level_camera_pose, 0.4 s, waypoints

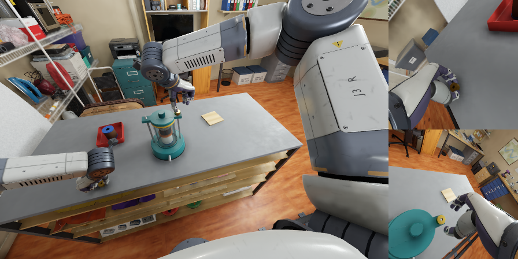R -55 311 450, 0 100 0, 54 0 84, 51, tips 15 14 125, 24 80 125, 6 81 125, -10 41 63, -21 40 57. L -392 551 227, 1 100 0, 100 -1 0, 17, tips 15 -32 124, 24 -63 125, 6 -65 125, -10 -40 63, -21 -39 57. Base. Camera 568, 0 71 70, 100 0 0
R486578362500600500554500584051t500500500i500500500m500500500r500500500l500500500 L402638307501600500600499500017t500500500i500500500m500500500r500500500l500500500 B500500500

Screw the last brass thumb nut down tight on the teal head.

R506578364500600500526500596051i500499500r500500503l500500502 L402637307500600499600500500002t501482494i498511497m500511496r500500497l500500497
